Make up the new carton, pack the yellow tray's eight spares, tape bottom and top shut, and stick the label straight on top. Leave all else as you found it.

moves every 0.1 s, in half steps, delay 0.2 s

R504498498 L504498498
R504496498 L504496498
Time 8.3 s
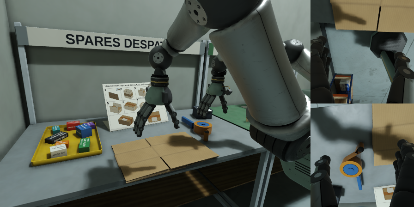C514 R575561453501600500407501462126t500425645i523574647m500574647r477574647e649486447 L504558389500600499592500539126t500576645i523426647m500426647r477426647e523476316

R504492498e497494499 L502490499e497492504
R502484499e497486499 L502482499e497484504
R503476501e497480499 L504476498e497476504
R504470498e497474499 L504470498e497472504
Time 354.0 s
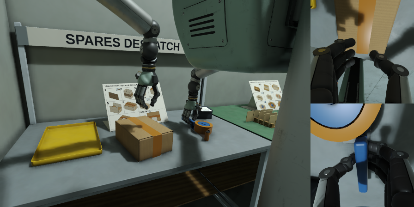C514 R562598513500600500411500455016t500482645i523517645m500516646r477515647e595492456 L493550436500600500582500557028t500524645i523478647m500478647r477478647e446442390

hold
Ri500501500m500501500r500501500
Rt500500499m500501500r500501500
Rt500497500i500503500m500503500r500503500
Rt500492500i500508500m500507500r500508500
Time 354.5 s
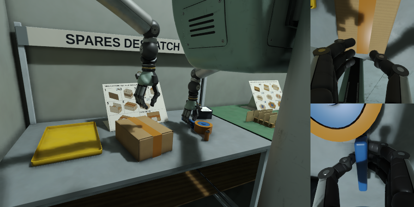C514 R562598513500600501411500455021t500480645i523519646m500518646r477517647e595492456 L493550436500600500582500557028t500524645i523478647m500478647r477478647e446442390

Rt500491499i500510500m500508500r500509499
Rt500494500i500507501r500507500
Ri500502501
hold
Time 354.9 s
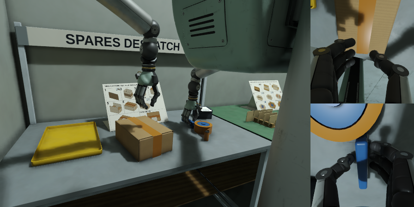C514 R562598513500600501411500455034t500473645i523526646m500524646r477524646e595492456 L493550436500600500582500557028t500524645i523478647m500478647r477478647e446442390

R500488494i500499500r500501500
R500452494
R500414494
R500398494
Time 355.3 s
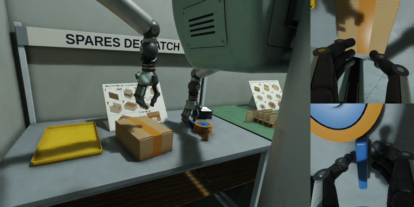C514 R562596513500600500411500455037t500472645i523527647m500526646r477527647e598491456 L493550436500600500582500557028t500524645i523478647m500478647r477478647e446442390

R500398494e524450515
R498396496e517438517
R498408496e508438515
R498446496e498462509
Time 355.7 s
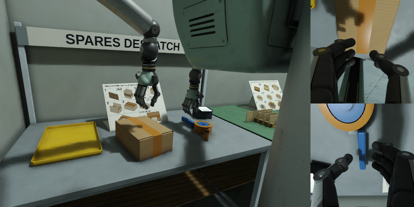C514 R562575513500600501411501455038t500472645i523527647m500527646r477527647e608479459 L493550436500600500582500557028t500524645i523478647m500478647r477478647e446442390

R498482496
hold
R501498496
R501498496
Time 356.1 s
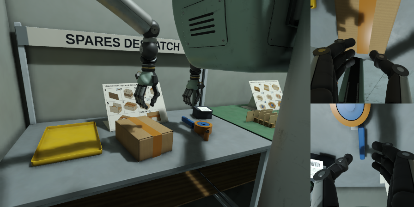C514 R561565513500600501411501455038t500472645i523527647m500527646r477527647e609474460 L493550436500600500582500557028t500524645i523478647m500478647r477478647e446442390

hold
hold
hold
R500496494
hold
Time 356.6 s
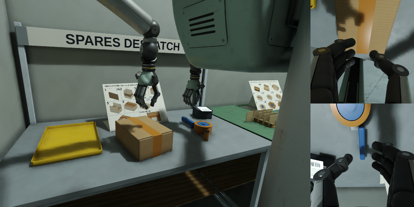C514 R562565513500600501411500455038t500472645i523527647m500527646r477527647e609474460 L493550436500600500582500557028t500524645i523478647m500478647r477478647e446442390

hold
R506496500503494500500t500501500i500499500
R535492512517466499500t500504500i500496500m500497501r500496500e546480495
R570488523534436497500t500505500i500495500m500496501r500495500e602468482
